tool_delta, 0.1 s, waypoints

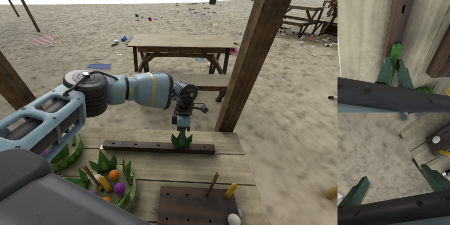R 398 233 20, 0 100 0, -92 0 38, 110. L 55 497 384, -2 96 -29, -5 -29 -96, 15. Base. Head 23 42. Camera 569, 0 67 74, 100 0 0

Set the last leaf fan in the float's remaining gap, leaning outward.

R500500500500500500500 L500504488500499500497 B499500500 E502500
